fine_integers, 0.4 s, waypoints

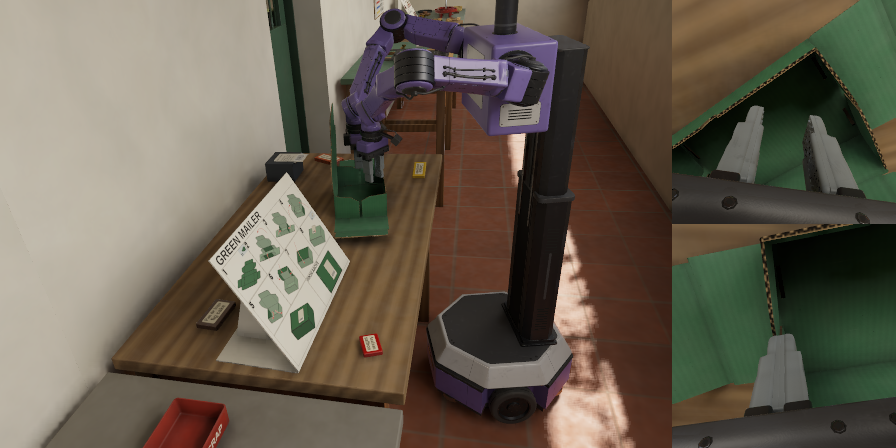R 480 -164 81, 0 0 -100, 2 100 0, 0. L 438 29 119, 0 0 -100, 74 68 -1, 36. Base. Camera 516 1535 781, 3 -88 -48, -100 1 -8
48010,-16397,8059,-385,-31402,-45,0,43828,2915,11924,-12651,-28723,74,3624,0,0,0

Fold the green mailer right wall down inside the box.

48114,-16432,7833,-379,-31392,-41,0,46351,5759,11793,-7230,-30539,14,3623,-2,1,1
